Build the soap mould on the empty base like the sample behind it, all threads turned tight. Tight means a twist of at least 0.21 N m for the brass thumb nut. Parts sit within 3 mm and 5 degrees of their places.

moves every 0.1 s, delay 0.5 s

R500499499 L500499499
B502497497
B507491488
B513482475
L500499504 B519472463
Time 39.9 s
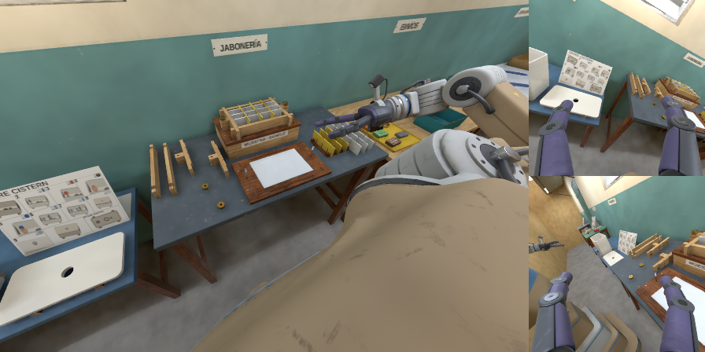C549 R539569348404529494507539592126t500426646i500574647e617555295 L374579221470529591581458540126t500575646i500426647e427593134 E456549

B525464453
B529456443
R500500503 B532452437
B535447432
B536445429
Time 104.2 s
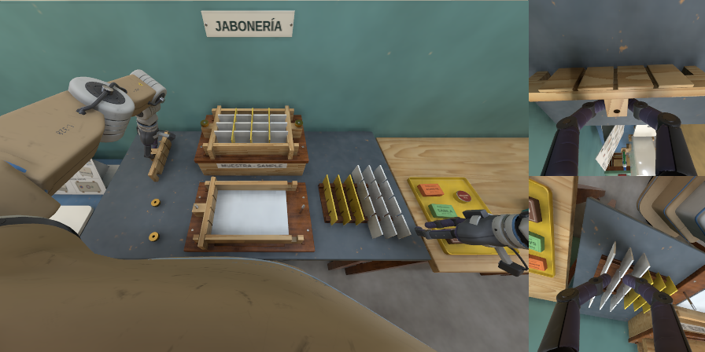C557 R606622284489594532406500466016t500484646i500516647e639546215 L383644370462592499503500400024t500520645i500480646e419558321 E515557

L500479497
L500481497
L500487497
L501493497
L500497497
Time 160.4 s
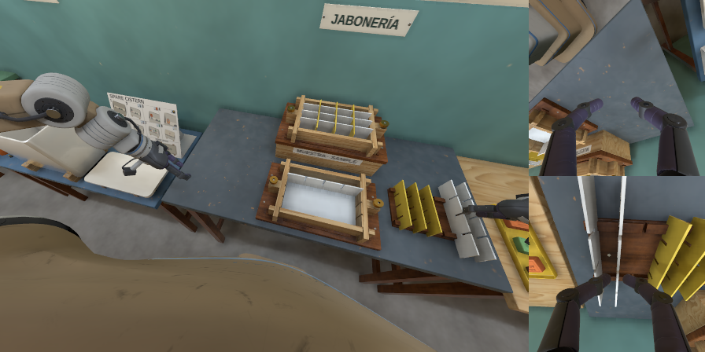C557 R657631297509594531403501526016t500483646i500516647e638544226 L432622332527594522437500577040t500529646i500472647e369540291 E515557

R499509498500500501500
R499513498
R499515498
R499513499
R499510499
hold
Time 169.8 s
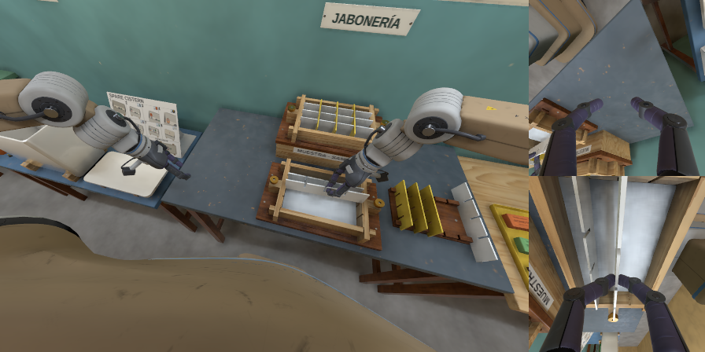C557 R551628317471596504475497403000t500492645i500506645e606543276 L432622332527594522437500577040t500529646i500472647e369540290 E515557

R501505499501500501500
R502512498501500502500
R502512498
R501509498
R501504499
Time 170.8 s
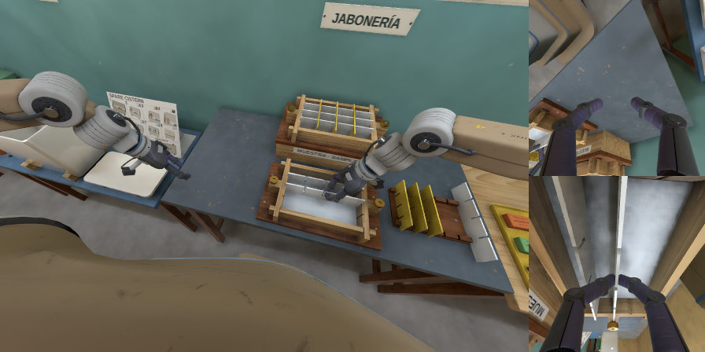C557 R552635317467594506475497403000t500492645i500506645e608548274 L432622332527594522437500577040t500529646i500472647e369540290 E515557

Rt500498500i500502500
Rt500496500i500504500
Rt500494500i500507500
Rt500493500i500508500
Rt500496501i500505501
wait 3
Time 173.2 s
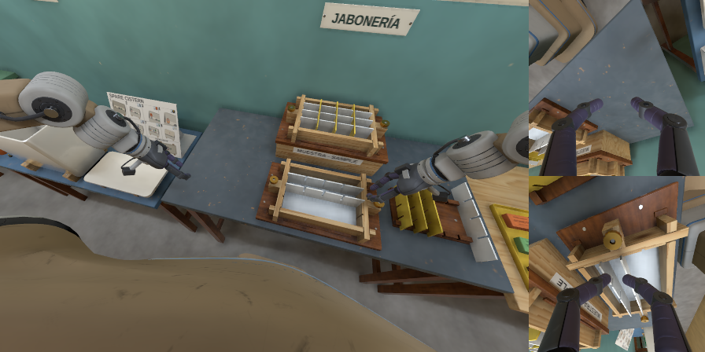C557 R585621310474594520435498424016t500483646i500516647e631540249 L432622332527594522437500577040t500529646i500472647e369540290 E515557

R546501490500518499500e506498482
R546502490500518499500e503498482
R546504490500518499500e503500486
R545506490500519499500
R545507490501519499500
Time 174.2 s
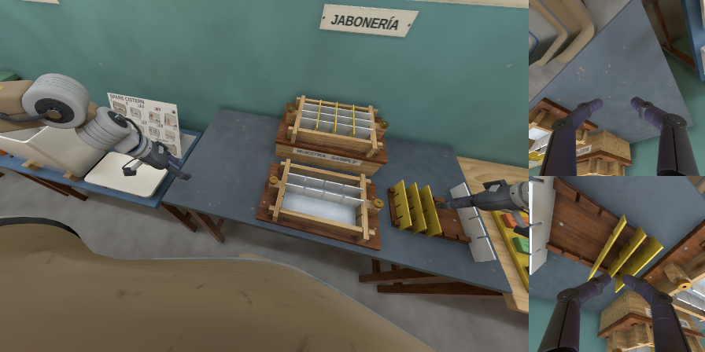C557 R636624300494595532402499483016t500483646i500516647e638542225 L432623332527594522437500577040t500529646i500472647e369540291 E515557

R527505494500512499500
R519503495500508499500
R511501497500505499500
R504500498
hold
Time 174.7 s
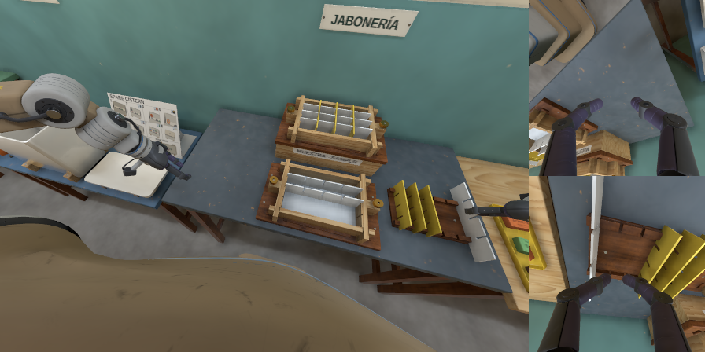C557 R660629296505594533401500515016t500483646i500516647e638544225 L432622332527594522437500577040t500529646i500472647e369540291 E515557

R499498499
hold
hold
hold
R498498500
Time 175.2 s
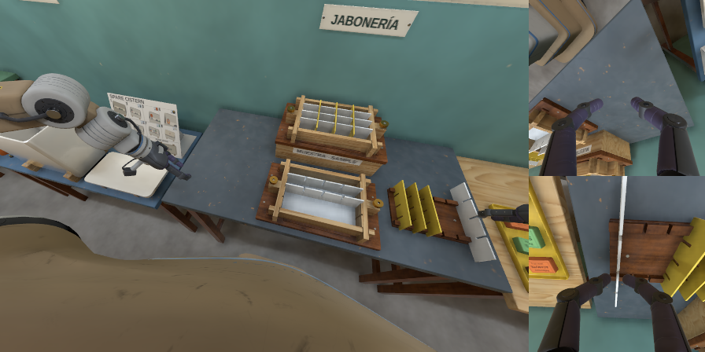C557 R668631294509594532403501526016t500483646i500516647e638545226 L432622332527594522437500577040t500529646i500472647e369540291 E515557

R497498500
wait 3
R499504499
R499509498501500501500
R499513499
R499514499
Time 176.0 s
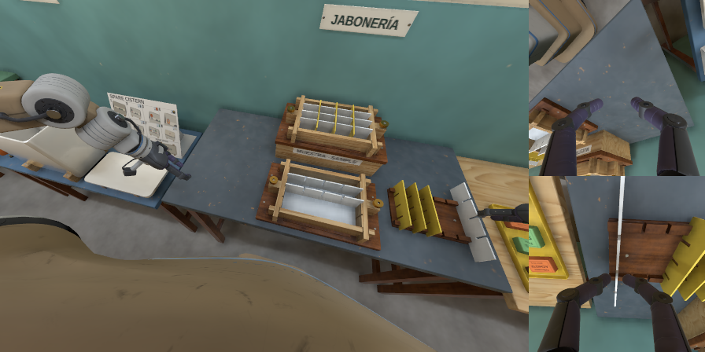C557 R667631294509594532403501526016t500483646i500516647e638545226 L432623332527594522437500577040t500529646i500472647e369540291 E515557

R499513499
R499510498
hold
R499500499
hold
Rt500505500i500495500
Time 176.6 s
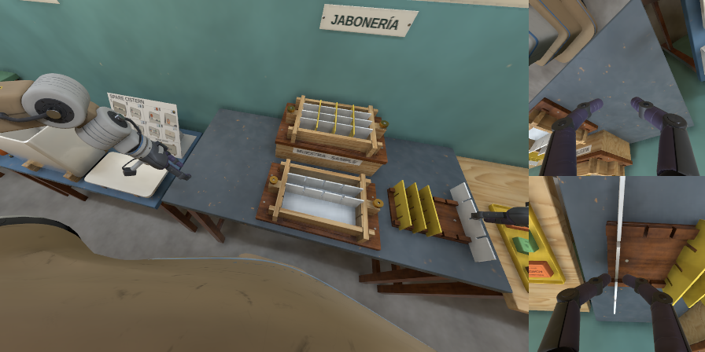C557 R667638294508594532403500526016t500483646i500516647e637548228 L432622332527594522437500577040t500529646i500472647e369540291 E515557

hold
Rt500505500i500494500
Rt500505500i500494500
Rt500505500i500494500
Rt500505500i500494500
Rt500505497i500491495
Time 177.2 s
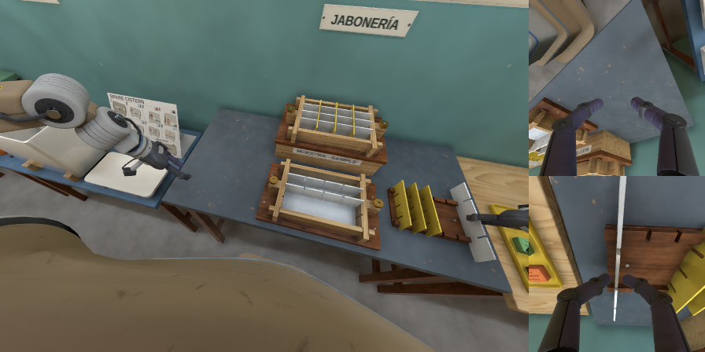C557 R667640294509594532403500526011t500486646i500514647e637549228 L432623332527594522437500577040t500529646i500472647e369540291 E515557

Rt500515491i500476486
Rt500524485i500465475
Rt500526484i500464474
Ri500464474
R499493499
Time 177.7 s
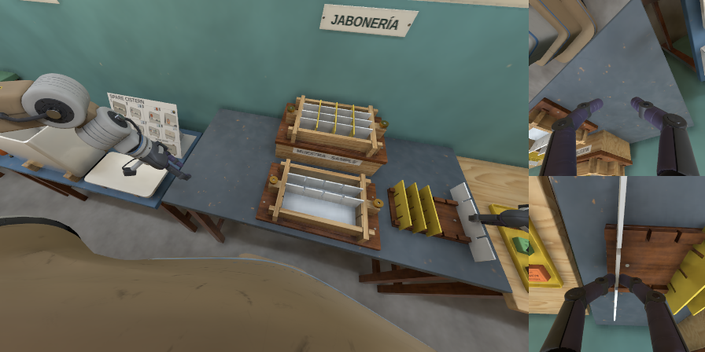C557 R667640294509594532403500526000t500491647i500508648e637549228 L432623332527594522437500577040t500529646i500472647e369540291 E515557

R500487499
R500482499
R499480499
R499480499
R499485499
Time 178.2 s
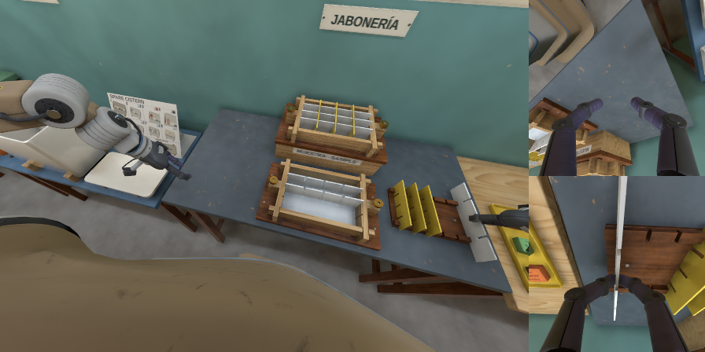C557 R667640294508594532403500526000t500493645i500507646e637548228 L432623332527594522437500577040t500529646i500472647e369540291 E515557

R499491499
hold
hold
hold
R492495500500497500500
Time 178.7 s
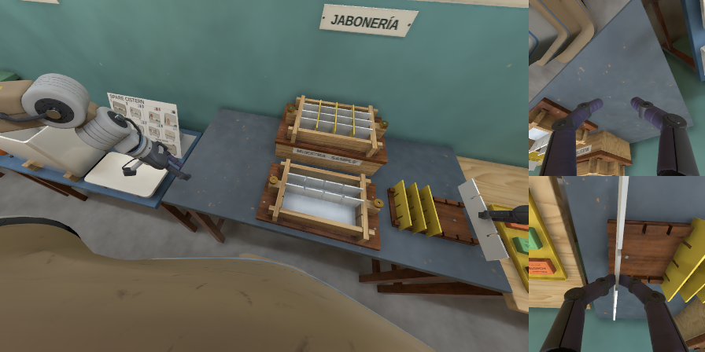C557 R667631294509594532403500526000t500493645i500507646e638545225 L432622332527594522437500577040t500529646i500472647e369540291 E515557

R483492501500494500500
R473488501500490500500e502492495
R464484502499487500500
R458480503499484501500
R453479504499482501500
R451480504499481501500
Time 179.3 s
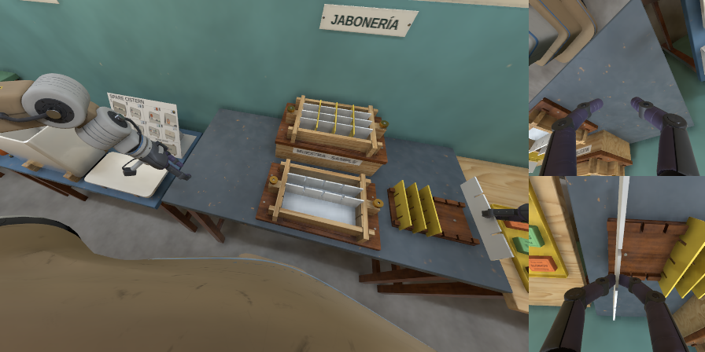C557 R665629294508594532403500523000t500493645i500507646e638544224 L432622332527594522437500577040t500529646i500472647e369540291 E515557

R451482504499481501500
R450485505499481501500
R450488505499481501500
R451490505499481501500
R451492504499481501500
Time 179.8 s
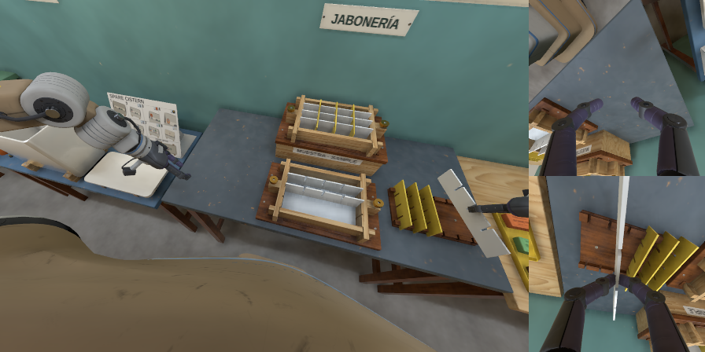C557 R644620297499595532400500496000t500493645i500507646e639540222 L432622332527594522437500577040t500529646i500472647e369540291 E515557

R451493504499481501500e496495523
R450495504499481501500e494493526
R451496504499481501500
R452498504499481501500
R452498504500482501500
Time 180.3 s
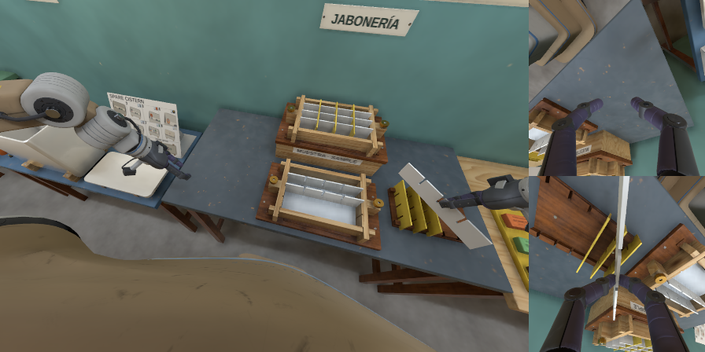C557 R618614299488595528407499462000t500493645i500507646e638538229 L432622332527594522437500577040t500529646i500472647e369540291 E515557

R452499504499482501500
R452499504499481501500
R451499504499481501500
R452499504500482500500
R451500504500481500500
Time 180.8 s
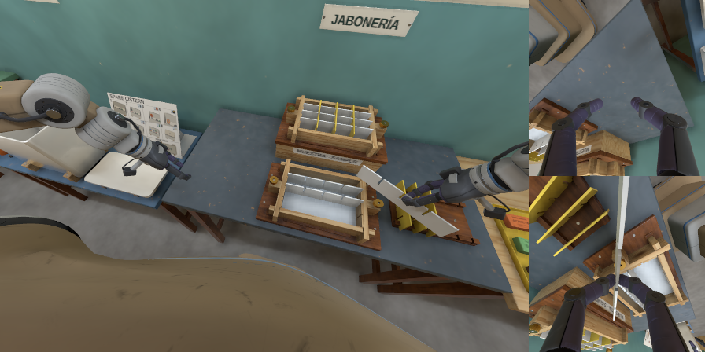C557 R591613302478595521426498432000t500493645i500507646e633537244 L432623332527594522437500577040t500529646i500472647e369540291 E515557

R452500504499482501500e469497534
R455502503499483501500
R469510502500488501500
R481517501500492501500
R493515500
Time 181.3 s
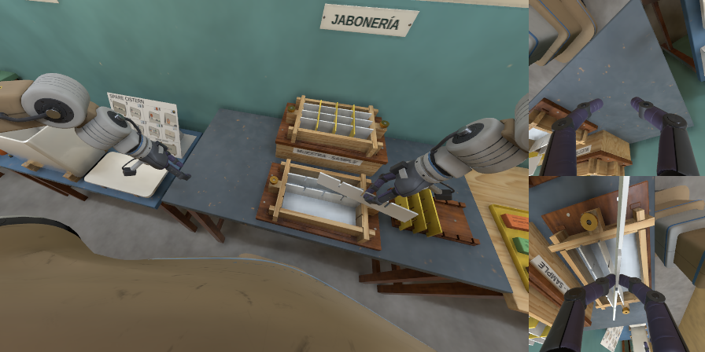C557 R565613305473596511454497412000t500493645i500507646e621536263 L432622332527594522437500577040t500529646i500472647e369540291 E515557

R499510499
R501505498501500500500
hold
hold
hold
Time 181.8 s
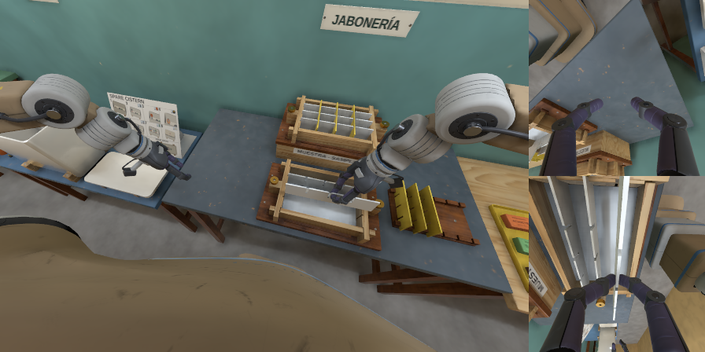C557 R548619306470596502476495403000t500493645i500507646e610539273 L432623332527594521437500577040t500529646i500472647e370540291 E515557

hold
hold
R502499498
hold
hold
hold
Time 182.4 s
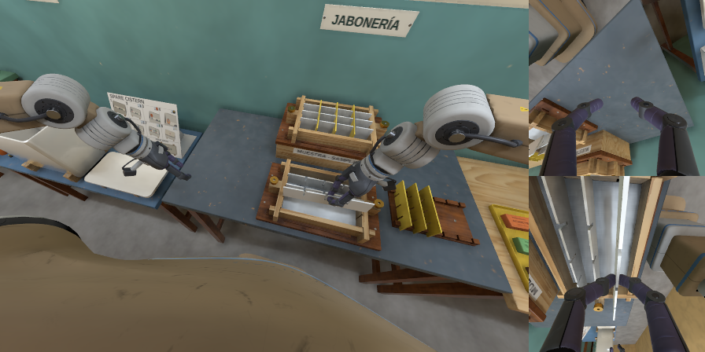C557 R548621306471596503476495403000t500493645i500507646e610540273 L432623332527594522437500577040t500529646i500472647e369540291 E515557

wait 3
R502502499
R502505499
R501506499
R501504499
R501502498
R500502497
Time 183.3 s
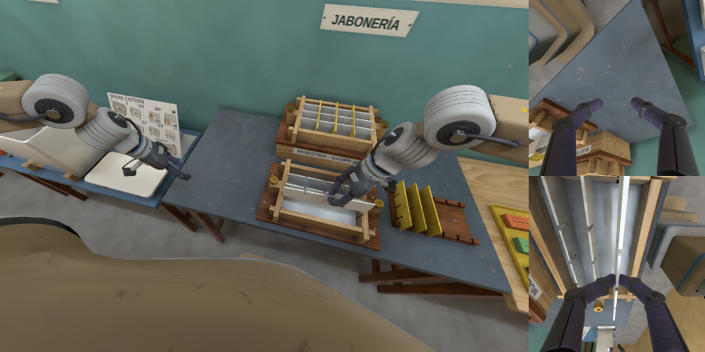C557 R548622306471596503476495403000t500493645i500507646e610541273 L432623332527594522437500577040t500529646i500472647e369540291 E515557

R500502499
R501502501
R500503500
R499504498
R499505498
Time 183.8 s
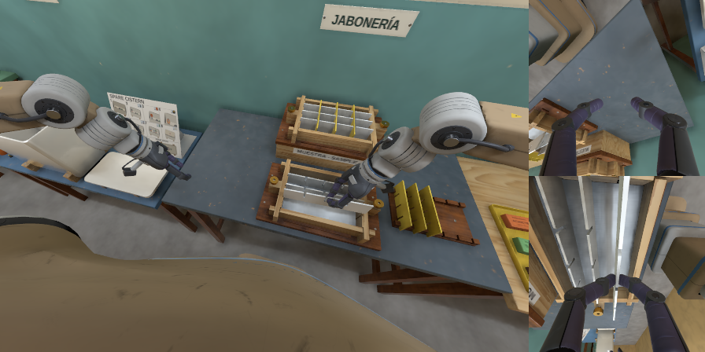C557 R548624306471596503476495403000t500493645i500507646e610542273 L432623332527594522437500577040t500529646i500472647e369540291 E515557

R500505498
R500503498
R500501498
R500501499501500501500
R501501500501500502500
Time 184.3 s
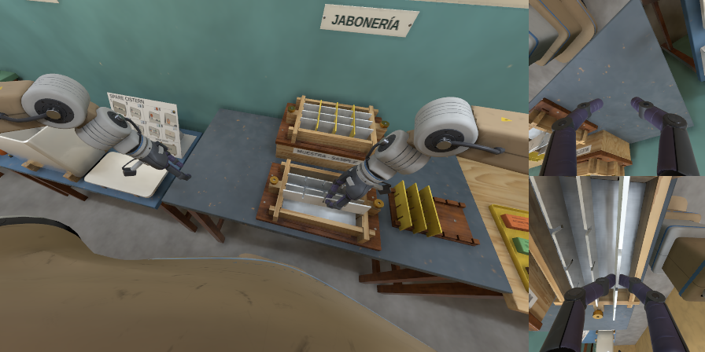C557 R548627307471596503476495403000t500493645i500507646e609544273 L432623332527594522437500577040t500529646i500472647e369540291 E515557

R502504500501500503500
R502507498501500503500
hold
R501501498
hold
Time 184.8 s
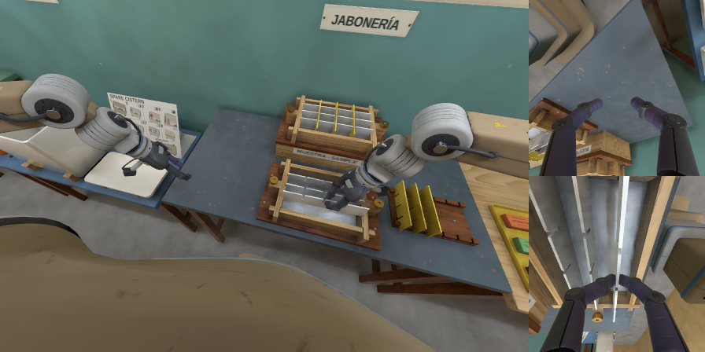C557 R548629307469595503476496403000t500493645i500507646e610546273 L432623332527594522437500577040t500529646i500472647e369540291 E515557

hold
R502505498500500501500
R503511498500500502500
R502513499
R501510499
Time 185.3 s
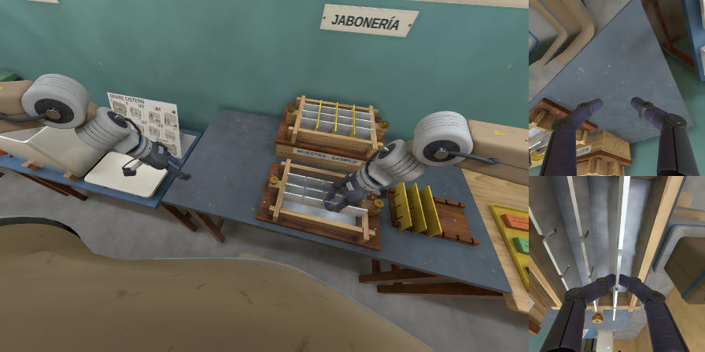C557 R548631306467594504476496403000t500493645i500507646e611548271 L432623332527594522437500577040t500529646i500472647e369540291 E515557

hold
R500500498
Rt500524486i500463474
hold
Rt500518490i500471482
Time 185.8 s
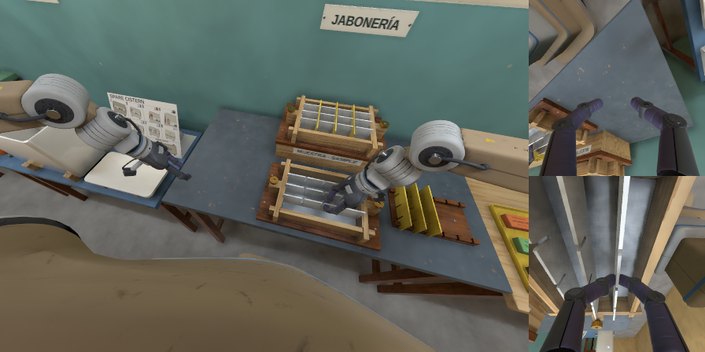C557 R549636306465594504476495403000t500493645i500507646e612551271 L432623332527594522437500577040t500529646i500472647e369540291 E515557

Rt500507497i500489495
Rt500499500i500501500
Rt500497500i500503500
Rt500495500i500504500
Rt500492500i500508500
Rt500494501
Rt500497501i500504500
hold
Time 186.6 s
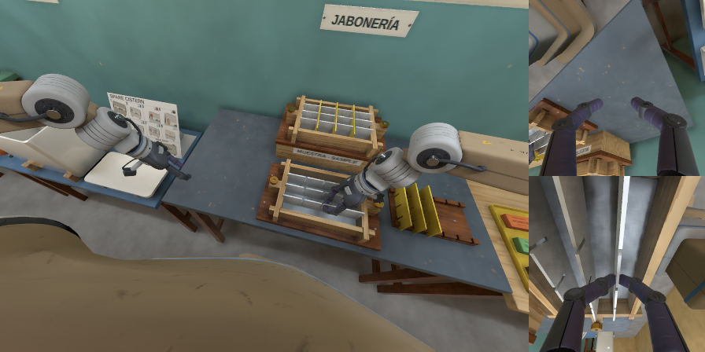C557 R549636306465594504476495403001t500491645i500509647e612551271 L432623332527594522437500577040t500529646i500472647e369540291 E515557

hold
R501497499
R501490499
R502482499500501500500
R508477499500505500500
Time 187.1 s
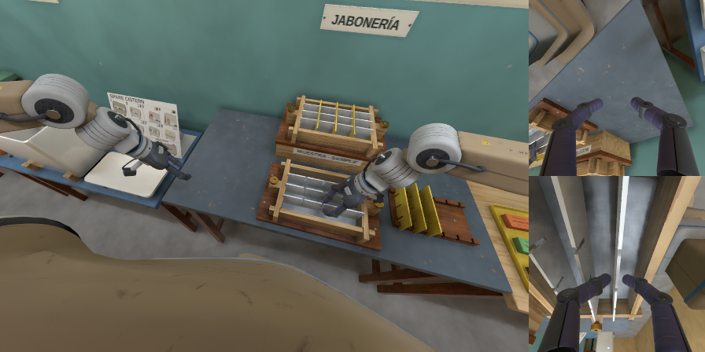C557 R549637306465594504476495403016t500483646i500516646e612551271 L432623332527594522437500577040t500529646i500472647e369540291 E515557

R515475498500510500500
R522480498500514500500
R526487498500517500500e518492483
R528492499500518499500e516494484
R528493499500518499500e514495485
